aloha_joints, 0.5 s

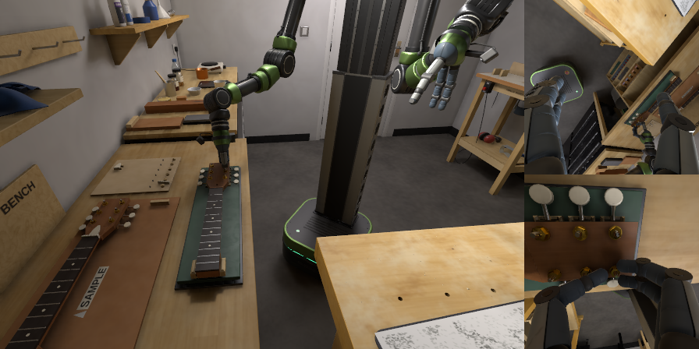R joints 5 19 66 28 -66 122, 604 -238 53, -9 -9 -99, -69 -71 12, 11, tips 0 -13 131, 12 15 131, -12 15 131. L joints 32 -4 141 40 -92 148, 441 324 348, 27 -9 -96, 91 -31 29, 126, tips 0 75 145, 12 -74 147, -12 -74 147. Torso joints 831. Base. Camera 1182 360 557, -67 -49 -56, -58 81 -2
[0.557, -0.062, 2.458, 0.705, -1.612, 2.591, 1.00, 0.000, 0.075, 0.145, 0.012, -0.074, 0.147, -0.012, -0.074, 0.147, 0.096, 0.328, 1.160, 0.482, -1.149, 2.124, 0.09, 0.000, -0.013, 0.131, 0.012, 0.015, 0.131, -0.012, 0.015, 0.131, 0.831, 0.000, 0.000, 0.000]

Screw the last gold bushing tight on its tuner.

[0.557, -0.062, 2.459, 0.705, -1.612, 2.591, 1.00, 0.000, 0.075, 0.145, 0.012, -0.074, 0.147, -0.012, -0.074, 0.147, 0.096, 0.328, 1.168, 0.478, -1.156, 2.128, 0.09, 0.000, -0.014, 0.130, 0.012, 0.014, 0.131, -0.012, 0.015, 0.131, 0.831, 0.000, 0.000, 0.000]
